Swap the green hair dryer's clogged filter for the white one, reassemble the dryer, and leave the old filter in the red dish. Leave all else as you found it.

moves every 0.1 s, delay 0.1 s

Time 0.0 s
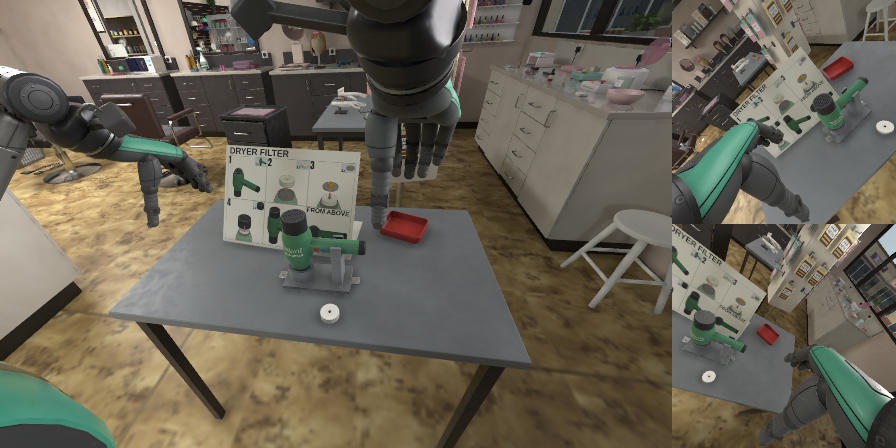C536 R516540320501600500537500593096t515488623i521606624m504606625r487607622l472604602e584505262 L430560354500600501463501407096t515512623i521394624m504394625r487393622l472396602e389568278

hold
B502498499
B508494497
B517489494
B524484492
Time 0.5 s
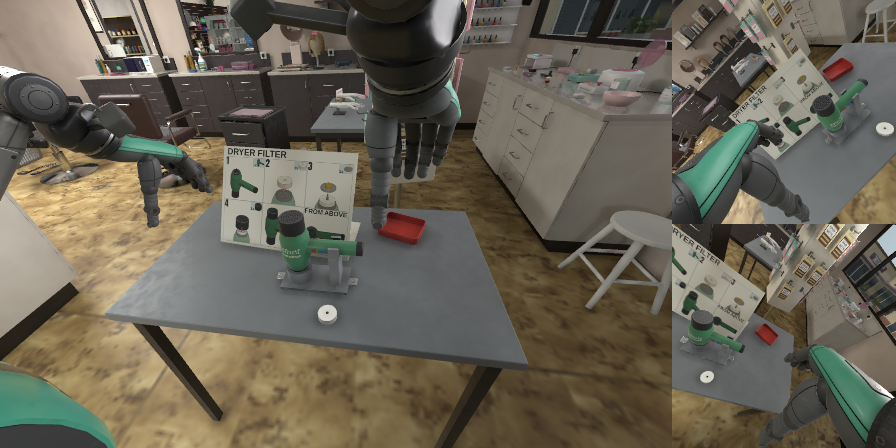C536 R516540320501600500537499593096t515488623i521606624m504606625r487607622l472604602e584505263 L430560354500600501463501407096t515512623i521394624m504394625r487393622l472396602e389568278

B530479489
B534476488
B537474487
B537474487
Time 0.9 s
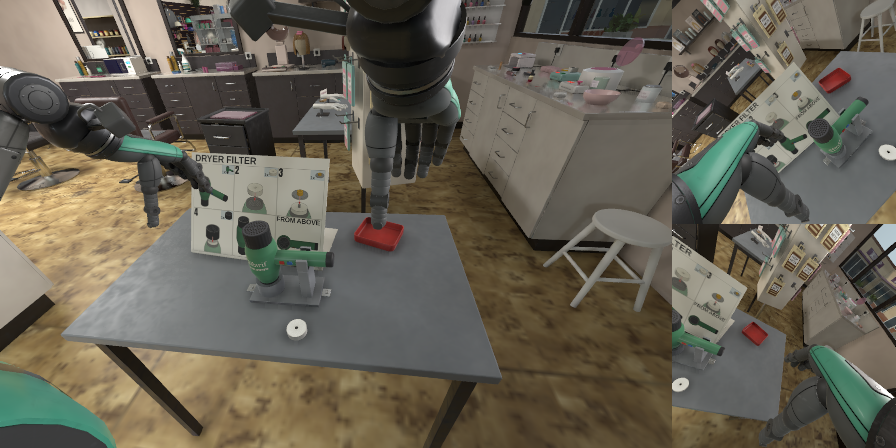C536 R516540320501600500537500593096t515488623i521606624m504606625r487607622l472604602e581505261 L430560354500600501463501407096t515512623i521394624m504394625r487393622l472396602e386568276

B535475487
B531478488
B526482490
B520486493
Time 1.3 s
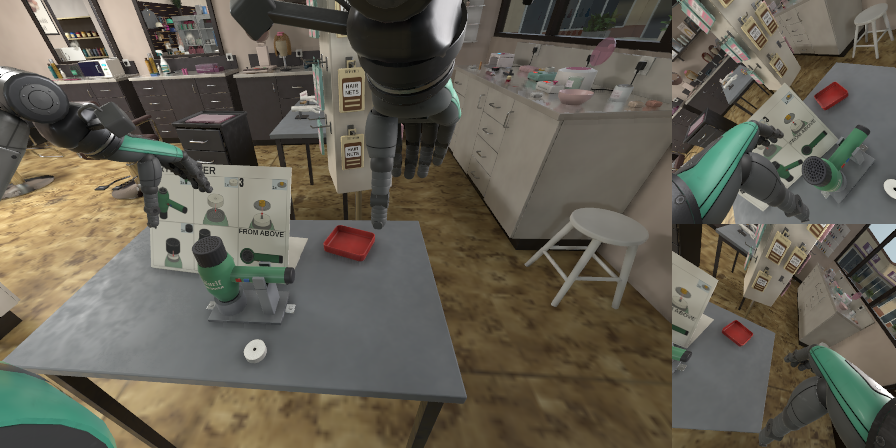C536 R516540320501600500537500593096t515488623i521606624m504606625r487607622l472604602e581505261 L430560354500600501463500407096t515512623i521394624m504394625r487393622l472396602e386568276

B512491496
hold
hold
hold
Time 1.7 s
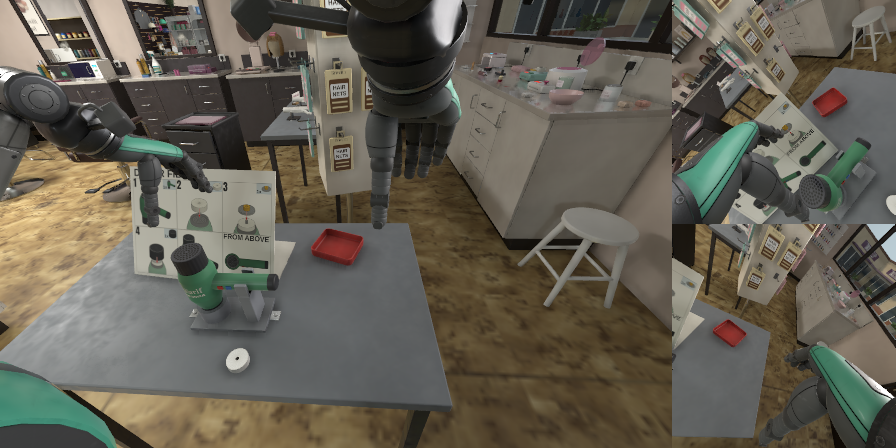C536 R516540320500600500537500593096t515488623i521606624m504606625r487607622l472604602e583505262 L430560354500600501463500407096t515512623i521394624m504394625r487393622l472396602e388568277

hold
hold
hold
hold
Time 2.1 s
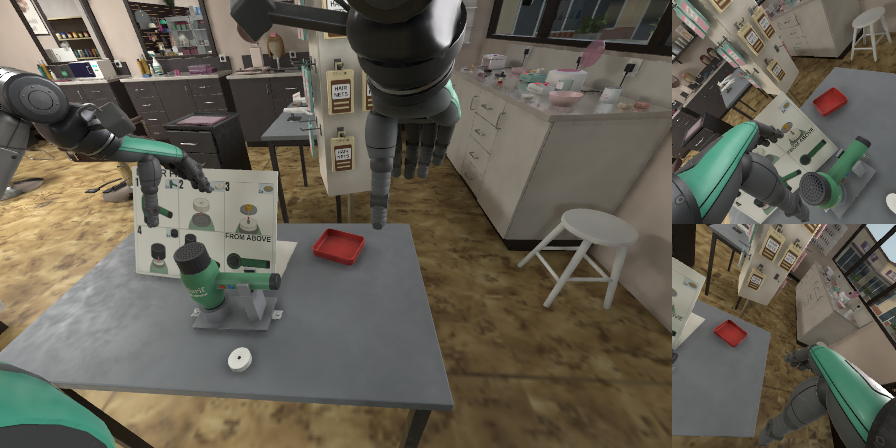C536 R516540320501600500537500593096t515488623i521606624m504606625r487607622l472604602e583505262 L430560354500600501463501407096t515512623i521394624m504394625r487393622l472396602e388568277

R499499499
hold
hold
hold
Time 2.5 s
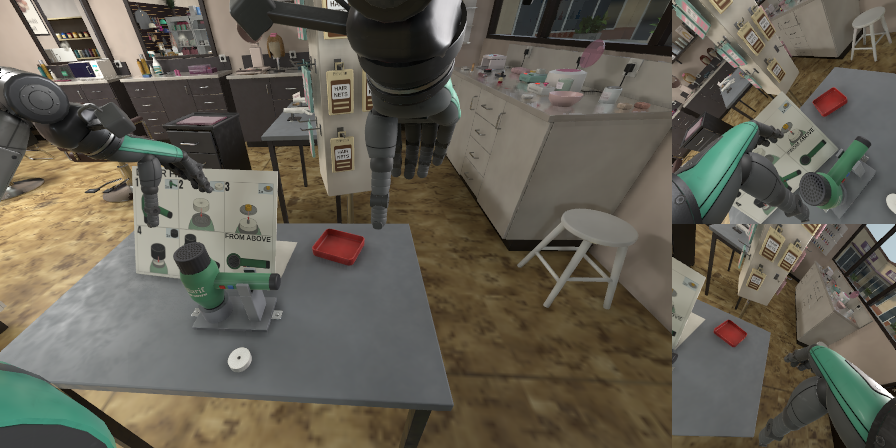C536 R516540320501600500537500593096t515488623i521606624m504606625r487607622l472604602e584505262 L430560354500600501463501407096t515512623i521394624m504394625r487393622l472396602e389568278

Lr500504501
Li501500500m501500500r500524499l501512505
Li502500500m502500500r501558481l504543504
Li502500500r502560455l507563481
Lr503538450l506550456
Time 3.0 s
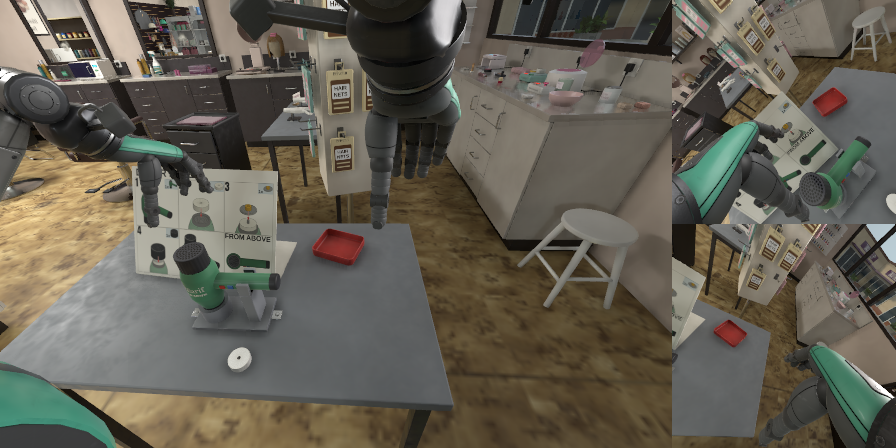C536 R516540320501600500537500593096t515488623i521606624m504606625r487607622l472604602e584505262 L430560354500600501463501407096t515512623i522395624m505394625r488437613l474425609e389568278

Ll503523457
Ll500502475
Ll500500494
R503501499 L500500500500502500500t500497501i501507501m500504500r500500496l500499496
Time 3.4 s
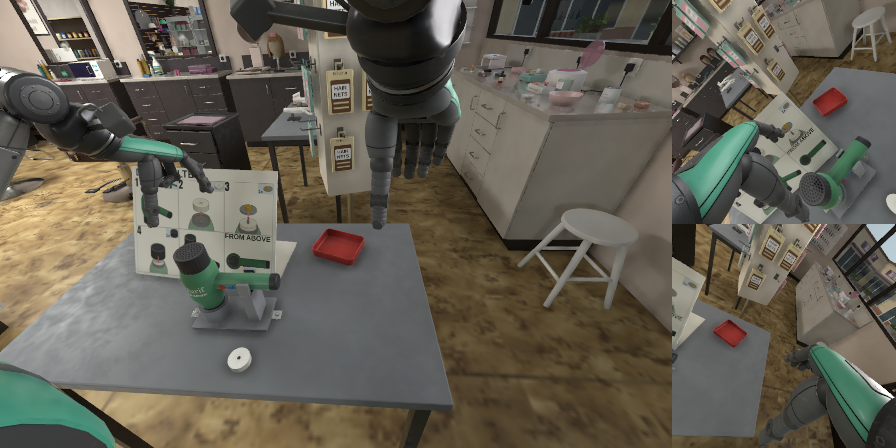C536 R516540320501600500537500593096t515488623i521606624m504606625r487607622l472604602e584505262 L430560354500600501463501407096t515512623i523394624m506394625r490460570l478462562e389568278

R512503495 L499502499500507500500t500491501i501513501m500509500
R523506491 L498505498500513500500t500489501i500514501m500512500
R535510487 L498508498500521500500t500488500i500505500m500512500
R542512484 L497510498500527500500t500495500i500504500m500505500
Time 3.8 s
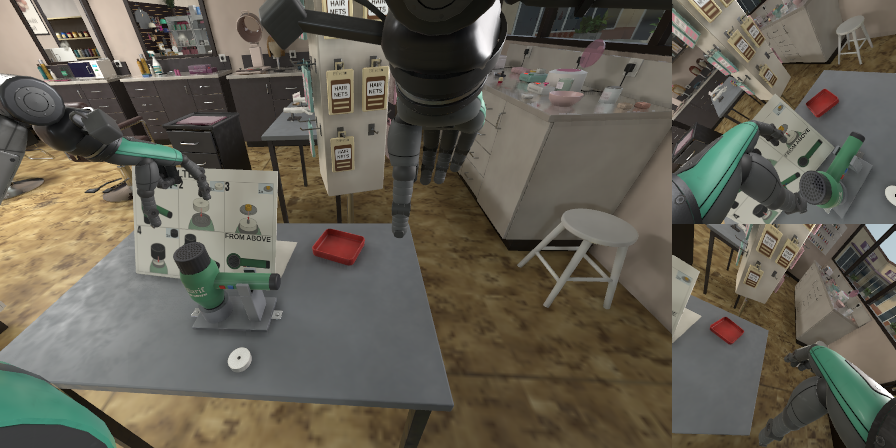C536 R525543317501600500537499593096t515488623i521606624m504606625r487607622l472604602e593508258 L429562354500600501445501416078t515501624i524408626m506406625r490460566l478461559e389570277

R541512484 L496511498500530500500t500495500m500505500
R534510487 L496512497500531500500t500494501i500504500r500500499
R523507492 L495512498500531500500t500499500i500500499m500501500
R514504495 L495512498500532500500t499500500i500499500m501500500
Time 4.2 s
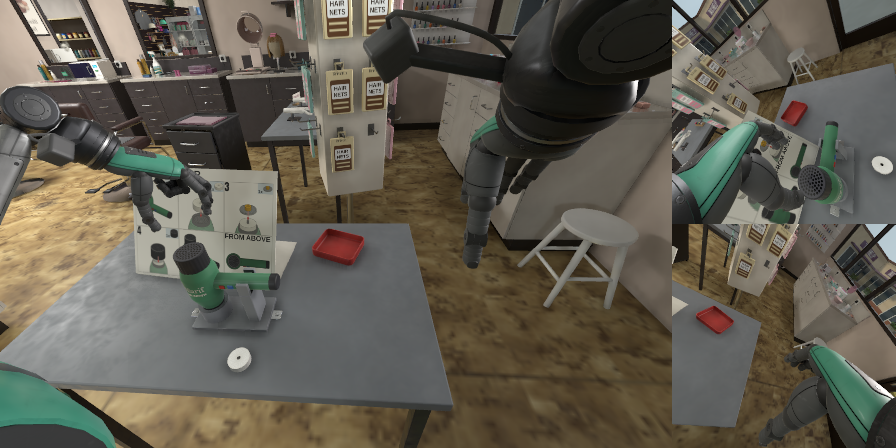C536 R539547312500600501537499593096t515488623i521606624m504606625r487607622l472604602e603512250 L427567353500600501417500444069t515495625i524411625m506410625r490460566l478461559e390570278

L495512498500532500500t500501500i500499500e494482504
R502500499 L495512498500531500500m500501500e492476504
L495512497500531500500e493474506
R500500500 L496511497500529500500e493469507
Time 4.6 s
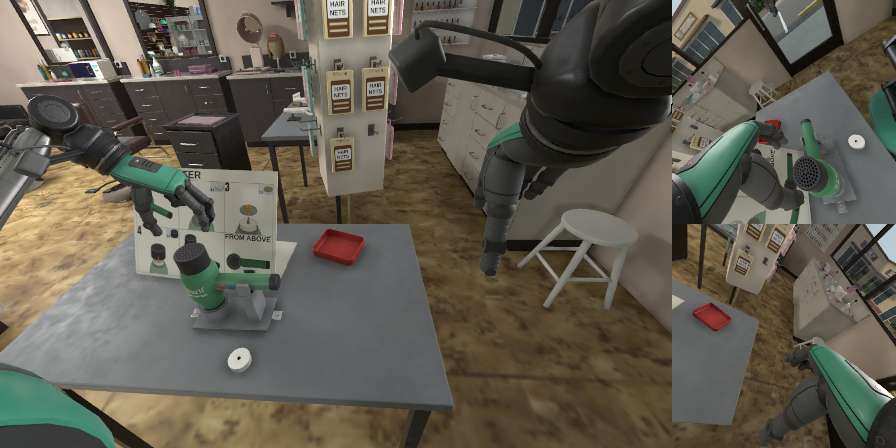C536 R541548311501600500537499593096t515488623i521606624m504606625r487607622l472604602e606513247 L426572352500600500401500488070t515496625i524410625m506410625r490460566l478461559e388563280

L497510498500525500500e493465505
L497507499500519500500e495466505
L498505499500513500500e498477504
L498503499500508499500e500489503
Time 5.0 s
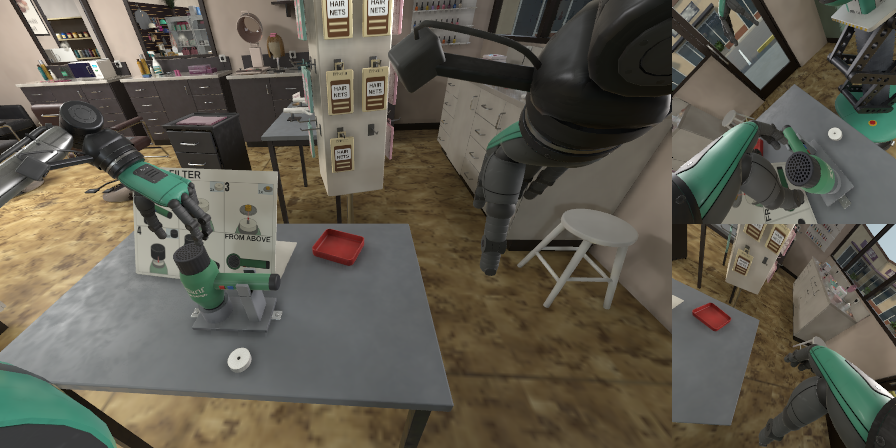C536 R541548311501600500537500593096t515488623i521606624m504606625r487607622l472604602e606513247 L424576351499600500403500523070t515496625i524410625m506411625r490460566l478461559e385549282

L499501500500504499500
hold
hold
hold
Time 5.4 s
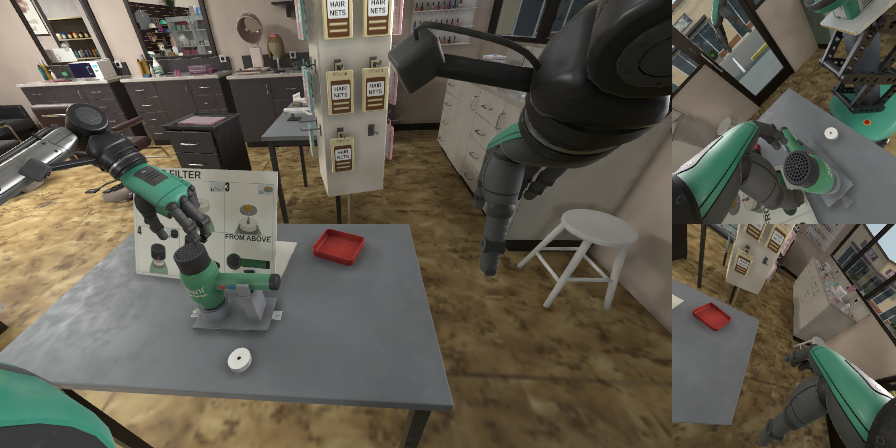C536 R541548311501600500537500593096t515488623i521606624m504606625r487607622l472604602e606513247 L424577351500600500404500528070t515496625i524410625m506411625r490460566l478461559e386547283

hold
L502508498
L503517498500500501500
L503523498
L502524499
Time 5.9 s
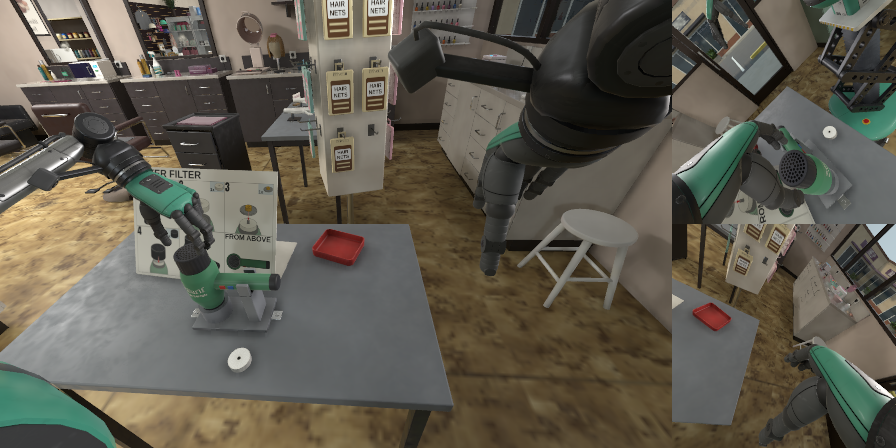C536 R541548311501600500537500593096t515488623i521606624m504606625r487607622l472604602e606513247 L425582351500600500404500528070t515496625i524410625m506411625r490460566l478461559e385547283

L500520499
L500514500
L500507499
hold
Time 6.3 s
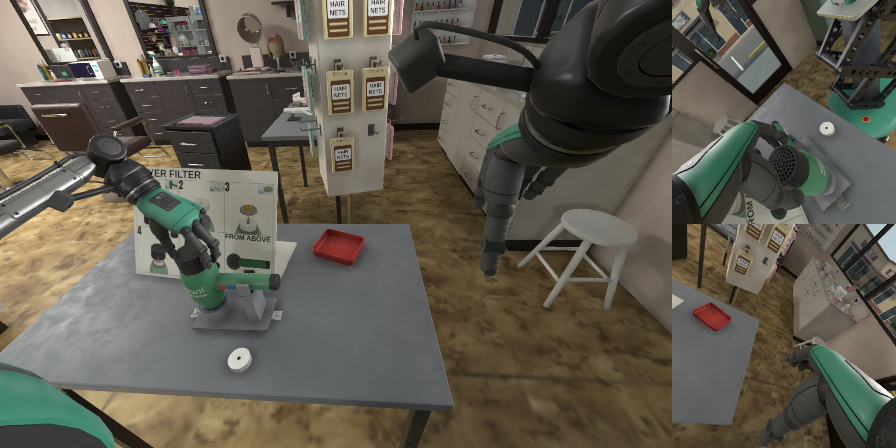C536 R541548311501600500537500593096t515488623i521606624m504606625r487607622l472604602e606513247 L425590351500600500404500528070t515496625i524410625m506411625r490460566l478461559e385551282

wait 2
Lt500499500i500503500m500503500
Lt500497500i500505500m500505500
Li500505500m500505500
Lt500497500i500505500m500505500
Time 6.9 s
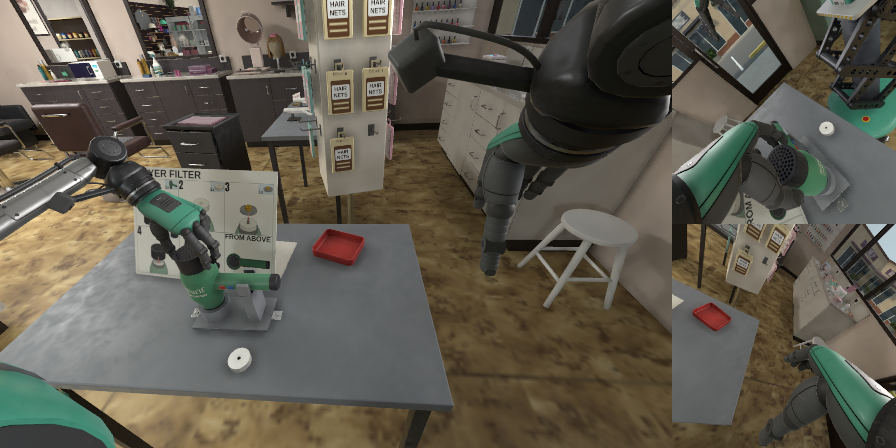C536 R541548311501600500537500593096t515488623i521606624m504606625r487607622l472604602e606513247 L425590351500600500404500528067t515495625i524413625m506413625r490460566l478461559e385551281

Lt500497500i500505500m500505500
Lt500497500i500505500m500505500
Lt500497500i500505500m500505500
Lt500497500i500505500m501500500
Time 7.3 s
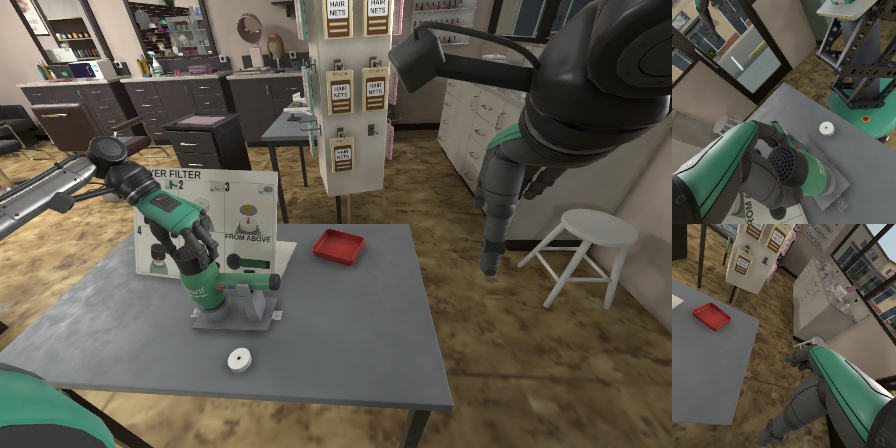C536 R541548311501600500537500593096t515488623i521606624m504606625r487607622l472604602e606513247 L425590351500600500404500528057t515491625i524419625m506419625r490460566l478461559e385551281

Lt500496500i500501500m500499500
Lt500495500i500503500m500504499
Lt501481498i499510499m500511498r500499498l501500498
Lt502468493i498517497m500518495r500500497
Lt503464491i498519496m499519495r500500497l501499497e499495500
Lt503462490i498521495m499521494r500500497e497485499
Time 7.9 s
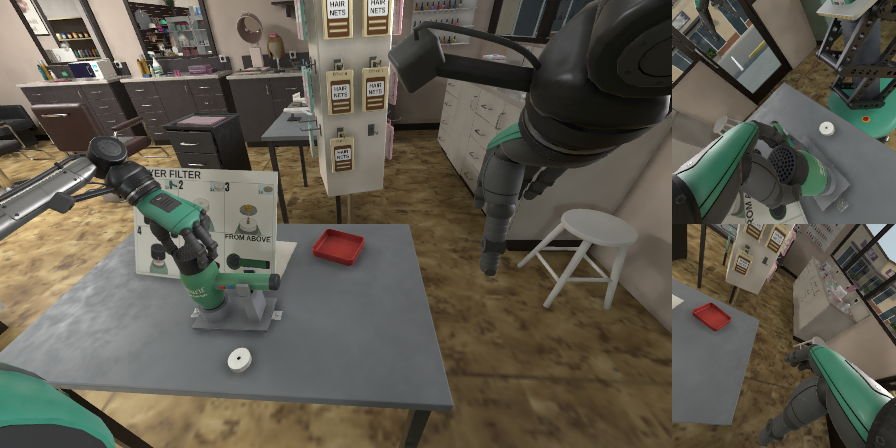C536 R541548311501600500537500593096t515488623i521606624m504606625r487607622l472604602e606513247 L425590351500600500404500528051t515487625i524422625m506421625r490460564l479461558e385550281

Lr500500497l501500498e497479500
Lr500500497l500500498e498480501
Lr500500497l500500498e498483501
hold
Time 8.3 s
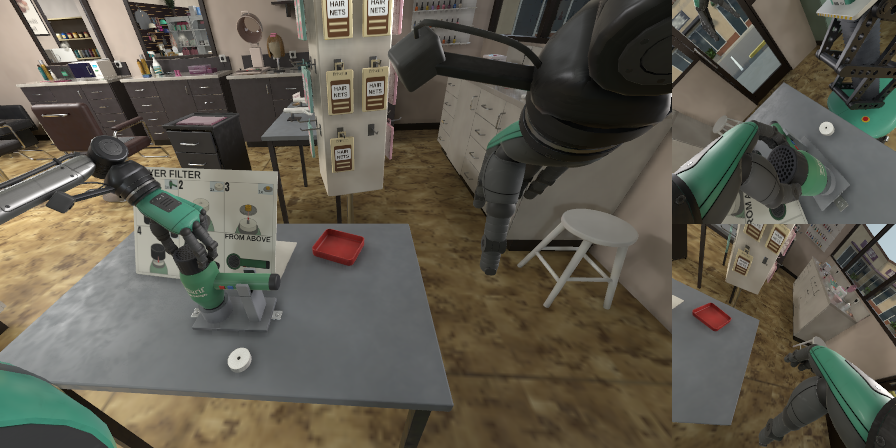C536 R541548311501600500537499593096t515488623i521606624m504606625r487607622l472604602e606513247 L425590351500600500404500528050t515487625i524423625m505421625r491460560l479460555e384542281

L500499501r500499497l500499498
L500499501500495500500e498510496
L501500500500483500500e497540486
L500500499500469500500r499499499l500499498
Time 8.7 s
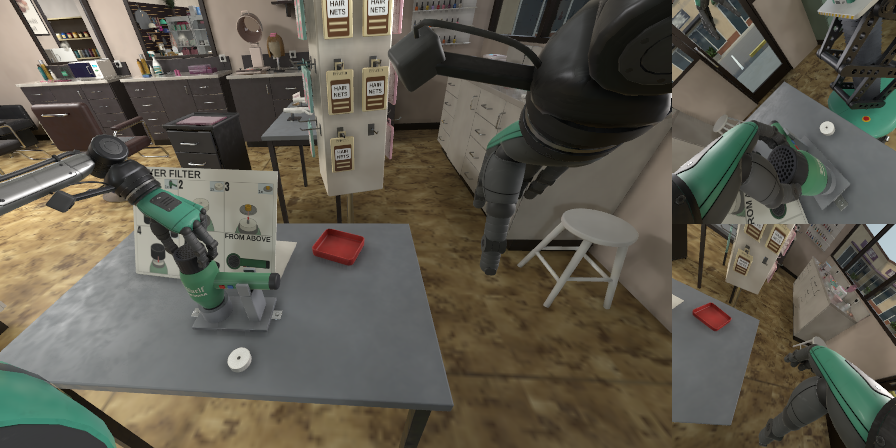C536 R541548311501600500537500593096t515488623i521606624m504606625r487607622l472604602e606513247 L425589351499600500403499526050t515487625i524423625m506421625r491459557l479459553e384542281

L499500500500457500500
L499500501501451500500
L500500500501449500500t508462490r500498499e502533465
L500500500500448500500
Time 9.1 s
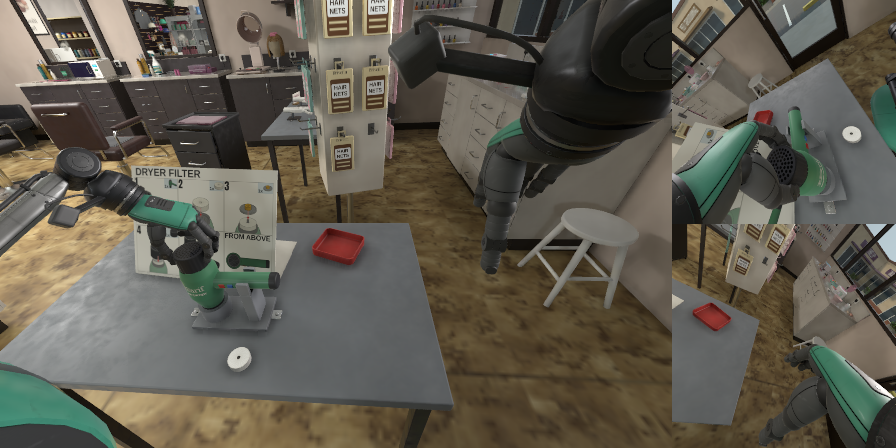C536 R541547311501600500537500593096t515488623i521606624m504606625r487607622l472604602e606513247 L425589351500600500408500460050t514487625i525423625m506422625r490458556l478458551e384568265

L500500500500449500500
L500500499500449500500
L500500499499449501500
L500500500499450501500
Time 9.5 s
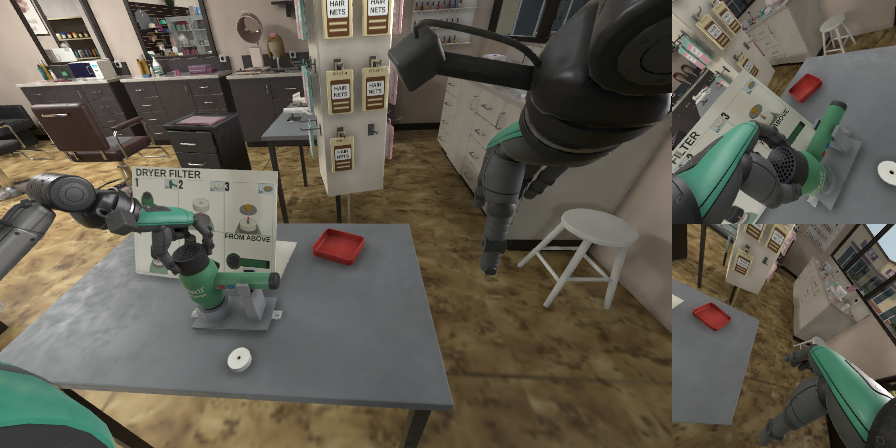C536 R541548311501600500537500593096t515488623i521606624m504606625r487607622l472604602e606513247 L425589351500600500453500412050t516488625i524423625m506422625r490457556l478458551e384573257

L501500500499450501500
L501500499499449501500e495480523
L500500499499448501500e493466533
L501500499499450500500
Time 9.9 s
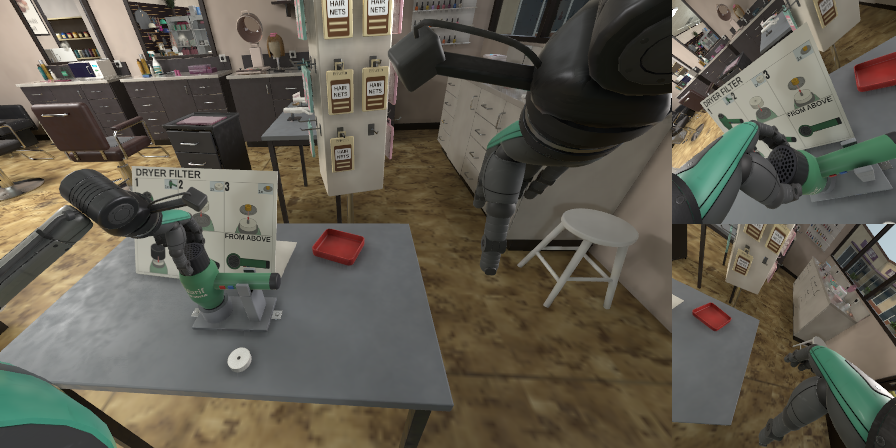C536 R541548311501600500538499593096t515488623i521606624m504606625r487607622l472604602e606513247 L425589351500600500526500404050t516488625i524423625m505422625r490457556l478458551e383569261

L501500500499453501500
L501500500499456501500
L499500499499459501500e511410538
L497499498499460500500
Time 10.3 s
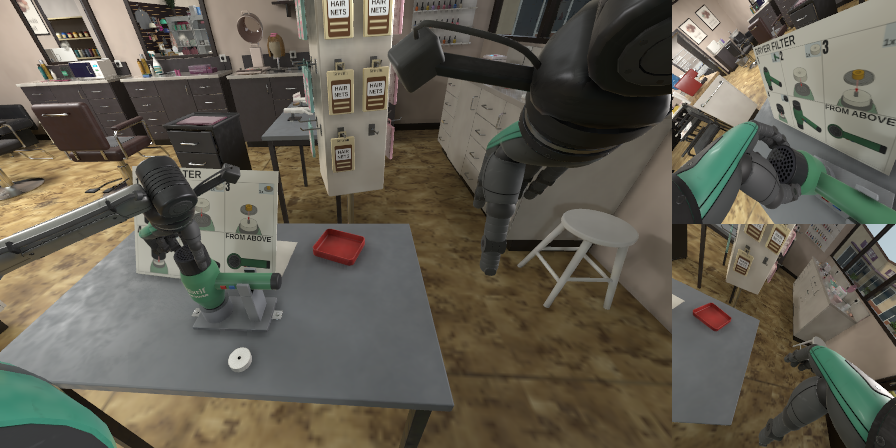C536 R541548311501600500538499593096t515488623i521606624m504606625r487607622l472604602e606513247 L426589351500600501582501443050t514487625i524423625m505421625r490457556l478458551e383547279

L499499499498459500500
L499499500499455500500t502462490m501519495
L500499500500451500500e534469527
L500499500500449500500e538468524
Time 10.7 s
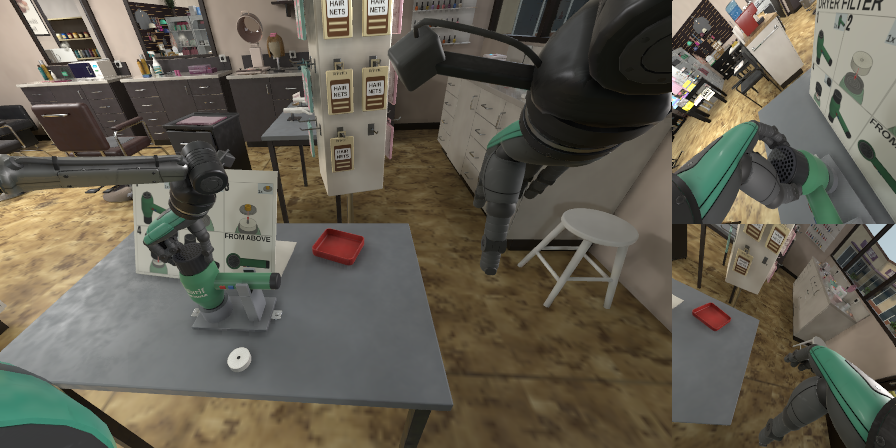C536 R541548311501600500538499593096t515488623i521606624m504606625r487607622l472604602e606513247 L425589351500600500600500501050t516488625i524423625m506422625r490457556l478458551e394519292

L500499500500451500500e540468520
L501498500500458500500e535474514
L501498500500468500500
L501498500500483500500
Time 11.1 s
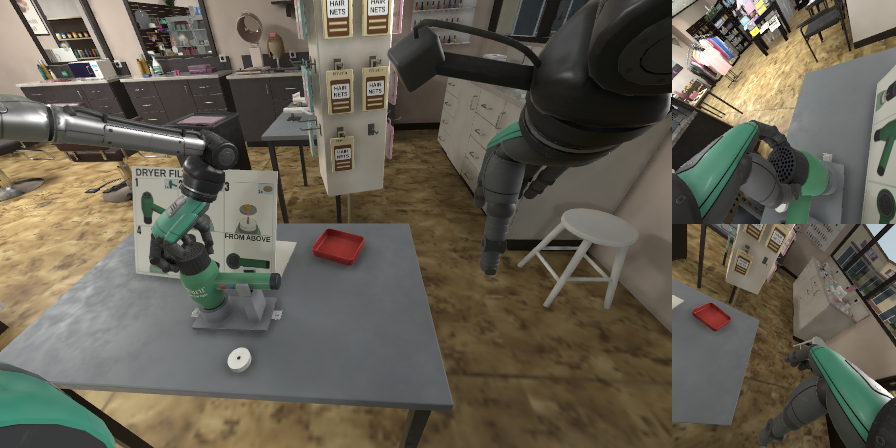C536 R541548311501600500538500593096t515488623i521606624m504606625r487607622l472604602e606513247 L425589351500600500571500570050t515487625i525423625m507421626r490457556l478458551e411506301

hold
hold
hold
L500499499500501500500t502474495i498514498m499513497
L500499500500502500500t500494500i499503500m500503500
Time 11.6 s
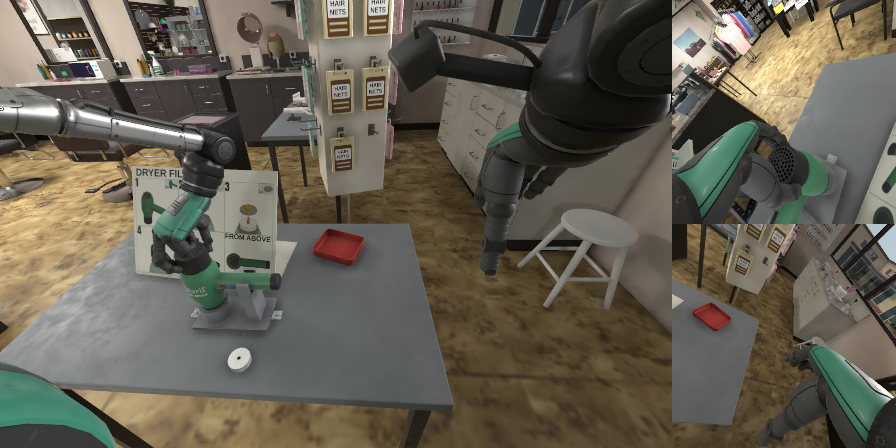C536 R541548311501600500537500593096t515488623i521606624m504606625r487607622l472604602e606513247 L425589351500600500565500576050t515487625i525423625m507421626r490457556l478458551e412507301

L500499500500503500500t500501500i500499500m500499500
L501499499500503500500t500501500i500499500m501499500
L501499499500503500500t499501500i500498500m500498500
L500499500500506500500t499502500i500498500m500498500
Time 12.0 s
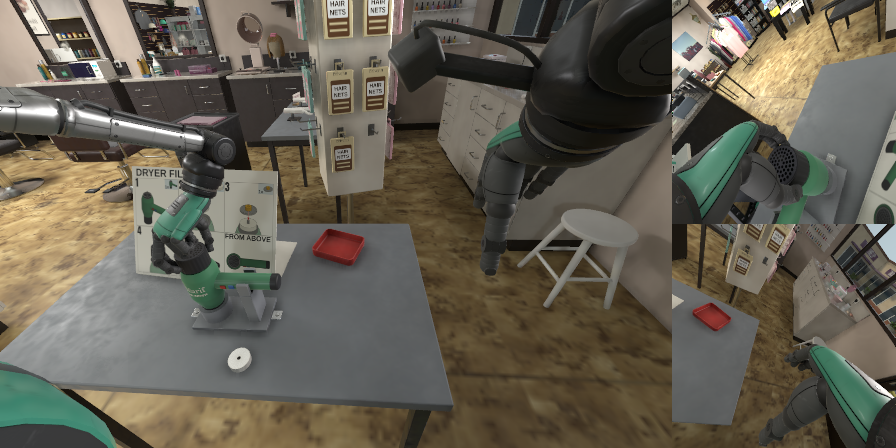C536 R541548311501600500537500593096t515488623i521606624m504606625r487607622l472604602e606513247 L425589351500600500567500574054t516490625i525421625m507420626r490457556l478458551e411507301

L500499500500517500500t499506499i500494499m500494499r500501502l500501501e500493495
L500500499500530500500i499492500m500493499r500503503l500502505
L500500499500543500500t500503499i499495500m500496499r500501505l500501504
L500499500500551500500t500499500r500501503l501502504
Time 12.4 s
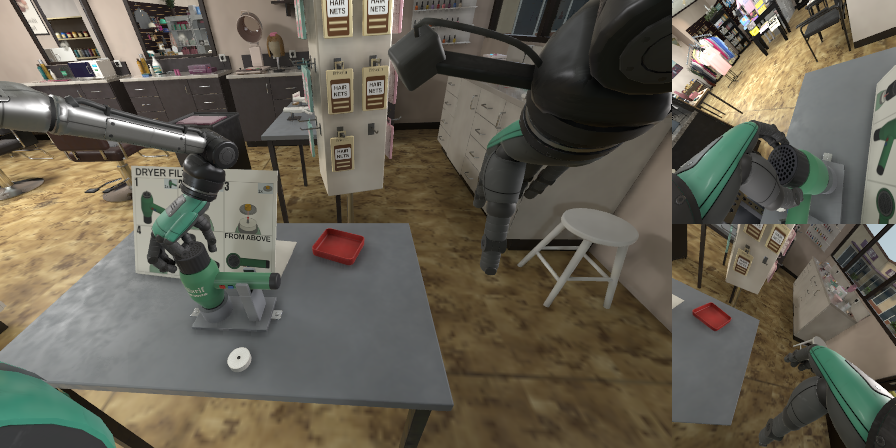C536 R541548311501600500537500593096t515488623i521606624m504606625r487607622l472604602e606513247 L425589350500600500584500555065t515494624i525415625m507414625r490458557l478460552e411504299

L499499500500554500500r500499505l501501504
L499499499500555500500m499500500r500501505l501501504e472498469
L500500499500555500500r500501505l500499503
L500500500500555500500l500500502e474497459
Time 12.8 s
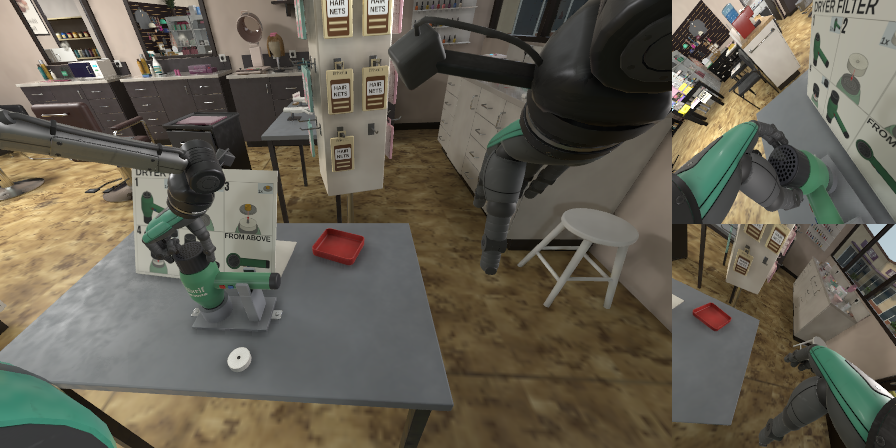C536 R541548311501600500537500593096t515488623i521606624m504606625r487607622l472604602e606513247 L425589351500600500598500479066t515494624i524413625m507413625r490459563l479461558e400502288

L500500500500555500500e482490457
L500499499500554500500
L499498499500553500500e495485462
L499499499500551500500
